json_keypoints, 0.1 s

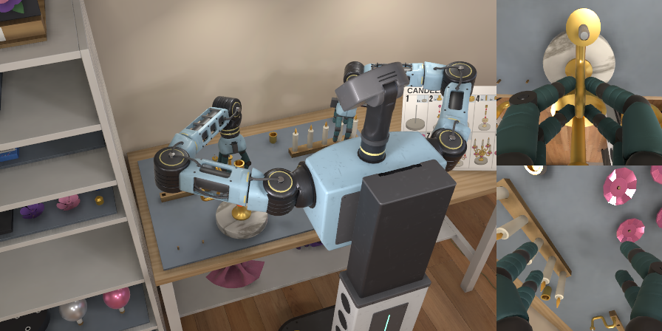R 461 -139 178, 4 9 -100, -91 42 0, 88, tips 19 -52 131, 19 52 132, -19 51 131, -19 -52 132. L 377 265 176, -25 0 -97, 1 -100 0, 6, tips 18 12 130, 19 -10 131, -19 -11 131, -19 12 131. Base. Camera -755 557 1285, 70 -21 -68, -31 -95 -3
{"right": {"points": [456.3, -149.3, 297.7, 510.5, -161.3, 178.3, 412.0, -116.0, 178.3], "thumb": [18.8, -52.4, 131.1], "index": [18.6, 52.2, 131.6], "middle": [-18.6, 51.4, 130.8], "ring": [-18.6, -52.2, 131.6]}, "left": {"points": [407.3, 265.1, 292.1, 377.3, 251.8, 175.9, 377.1, 278.2, 175.9], "thumb": [18.3, 12.3, 130.2], "index": [18.6, -10.4, 130.6], "middle": [-18.6, -10.9, 130.9], "ring": [-18.6, 11.8, 130.7]}, "base": [0.0, 0.0, 0.000]}

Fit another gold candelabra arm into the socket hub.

{"right": {"points": [456.6, -149.3, 297.7, 511.0, -161.3, 178.3, 412.2, -115.9, 178.2], "thumb": [18.8, -52.2, 131.1], "index": [18.6, 52.7, 131.4], "middle": [-18.6, 51.5, 130.7], "ring": [-18.6, -52.3, 131.6]}, "left": {"points": [408.2, 264.8, 296.5, 378.3, 248.6, 180.3, 378.0, 280.8, 180.3], "thumb": [18.3, 16.3, 130.2], "index": [18.6, -14.4, 130.6], "middle": [-18.6, -14.9, 130.9], "ring": [-18.6, 15.8, 130.7]}}
